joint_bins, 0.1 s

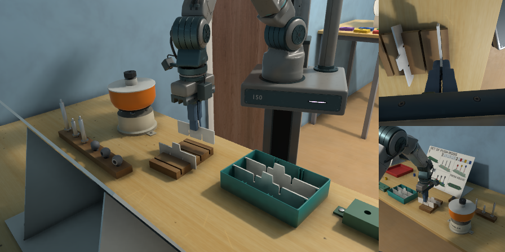R joints 35 37 26 98 -20 49 -73, 567 -149 79, 0 0 -100, -95 31 0, 2. Torso joints 473. Camera 1222 117 410, -83 -36 -43, -37 93 -5

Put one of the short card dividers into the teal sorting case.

125 125 126 126 132 132 139 1 128
